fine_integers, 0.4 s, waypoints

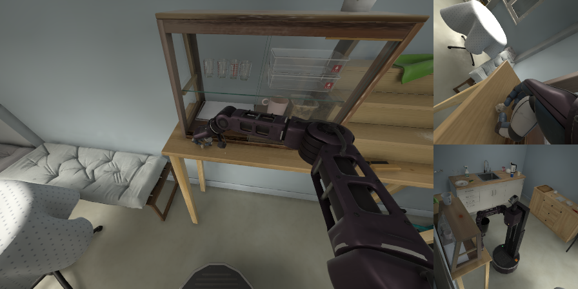R 574 58 1011, 26 -1 -97, 16 99 3, 7, tips 14 24 91, 16 50 91, 5 36 60, -8 34 53, -18 33 47. Base. Head 0 45. Camera 133 -2 1451, 71 0 -71, 0 -100 0
57358,5773,101070,2415,28673,141,679,1432,2383,9066,1560,5002,9130,499,3642,6033,-794,3365,5297,-1807,3332,4705,0,0,0,-12,7838

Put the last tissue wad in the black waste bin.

57366,5780,101062,2557,28677,126,1557,1382,2015,9112,1389,6003,9133,520,3656,6175,-796,3331,5524,-1814,3230,4974,-8,1,3,-72,7849
